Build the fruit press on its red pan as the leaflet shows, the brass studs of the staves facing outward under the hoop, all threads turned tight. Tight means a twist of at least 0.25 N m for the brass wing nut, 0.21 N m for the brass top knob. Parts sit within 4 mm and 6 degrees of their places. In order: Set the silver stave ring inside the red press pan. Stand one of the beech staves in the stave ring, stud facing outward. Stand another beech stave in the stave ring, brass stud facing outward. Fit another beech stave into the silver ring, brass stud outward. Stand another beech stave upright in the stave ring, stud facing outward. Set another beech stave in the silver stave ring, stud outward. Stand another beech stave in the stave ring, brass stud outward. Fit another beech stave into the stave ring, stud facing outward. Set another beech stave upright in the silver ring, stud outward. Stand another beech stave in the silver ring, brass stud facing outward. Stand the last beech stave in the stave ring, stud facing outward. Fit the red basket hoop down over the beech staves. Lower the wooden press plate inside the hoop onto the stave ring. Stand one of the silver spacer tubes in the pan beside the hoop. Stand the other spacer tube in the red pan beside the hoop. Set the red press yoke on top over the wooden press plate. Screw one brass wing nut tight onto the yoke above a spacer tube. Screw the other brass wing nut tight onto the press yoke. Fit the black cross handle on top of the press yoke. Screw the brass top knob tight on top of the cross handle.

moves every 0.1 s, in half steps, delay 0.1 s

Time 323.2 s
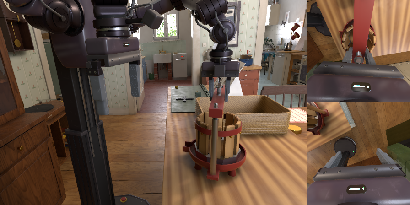C519 R481532343500600500458500409110e409439342 L552554401500600500593500463036e531460470

hold
hold
L498502506500500500532
hold
hold
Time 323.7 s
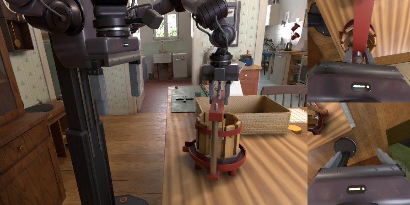C519 R481532343500600500458500409110e409439342 L552556401500600500593500463036e531461470

hold
hold
hold
hold
hold
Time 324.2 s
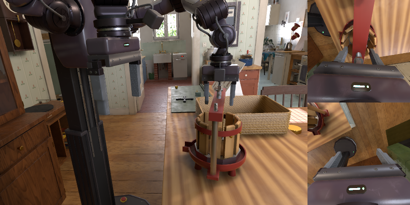C519 R481532343500600500458500409110e410439342 L552557401500600500593500463068e531461470

L497494503
L499480504
L501462504
L498438506
L497424508
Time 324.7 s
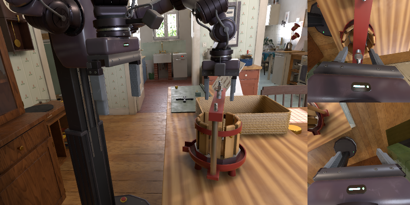C519 R481532343500600500458500409110e410439342 L552551401500600500593500463068e531459470

L500436513e488462504
L503460522e495474509
L514486550500498500500
L526504577500496500500
L533516603500496500500
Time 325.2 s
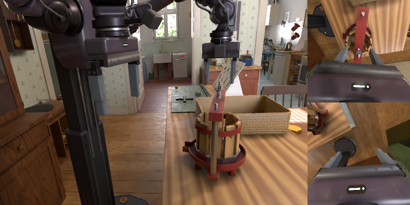C519 R481532343500600500458500409110e410439342 L554540408500600500593500464068e531451477

L538520620500496500500
L538522626500494500500e520500594
L537522623500494500500
L538522622500494500500
L538524622502494501500
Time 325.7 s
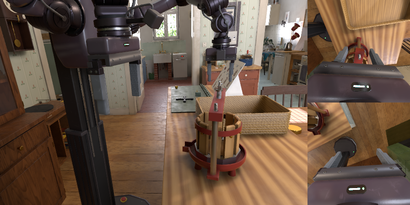C519 R481532343500600500458500409110e409440342 L567546444501600500595499469068e539451510

L539526624502494501500e495510581
L539526624500494500500e492520582
L537528623500490500500e492536582
L532532624500486500500e487532574
L525540621500482500500e483542572
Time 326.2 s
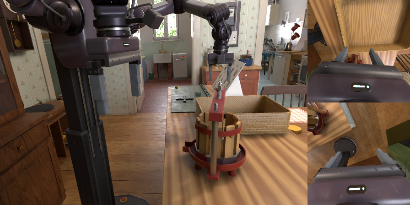C519 R481532343500600500458500409110e409440342 L577554474500600500597500476068e537456530

L517546619500476500500
L510550620502472501500
L508550620501474498500e470542561
L505556618501478498500e471546553
L500562613500480500500e471544545
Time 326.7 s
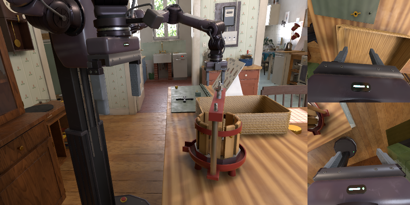C519 R481532343500600500458500409110e410440342 L582568508500600500600500499068e530468550

L494574602500482500500e476548538
L484586588501482498500e478542526
L475590565501484498500
L471584541500486500500
L478566520
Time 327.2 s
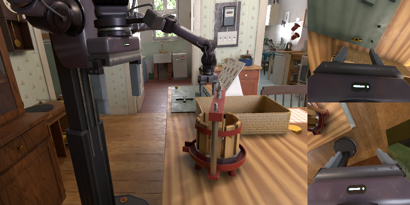C519 R481532344500600500458500409110e410440342 L578591532500600500599500515068e523479560

L488544504501496498500
L494520498
hold
hold
hold
hold
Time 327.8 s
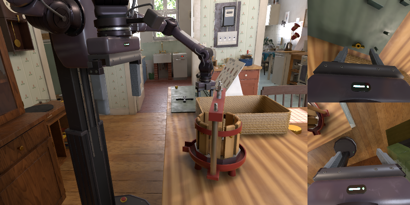C519 R481532344500600500458500409110e410440342 L576599533500600500598500518068e523482559

hold
L498498495
hold
hold
hold
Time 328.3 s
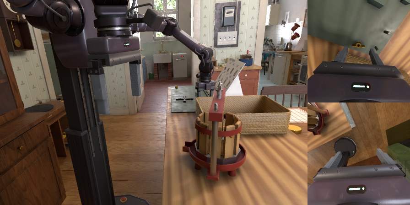C519 R481532344500600500458500409110e410440342 L576599533500600500598500518068e524482559

L498508499
L498520499
L498534499
L496544499
L496538501
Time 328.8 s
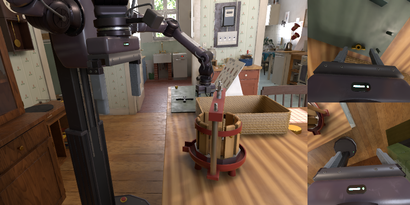C519 R481532344500600500458500409110e410440342 L576605533500600500598500518068e525484557

L497524501
L498512499
hold
hold
hold
L497498501500500500460
